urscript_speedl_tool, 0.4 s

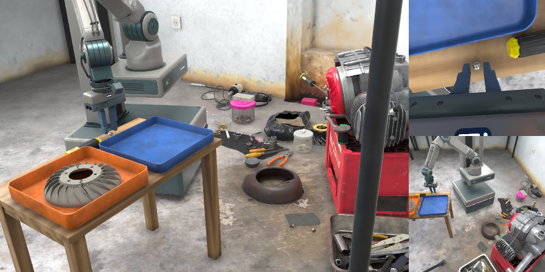R -312 498 1182, -1 100 1, -70 0 -71, 21. Base. Camera 952, -2 42 91, 100 6 0

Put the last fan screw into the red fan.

speedl(in_tool([0.000, 0.000, 0.026, 0.00, 0.00, 0.00]), a=5)
rq_move(205)
set_base([0.000, 0.000, 0.000])
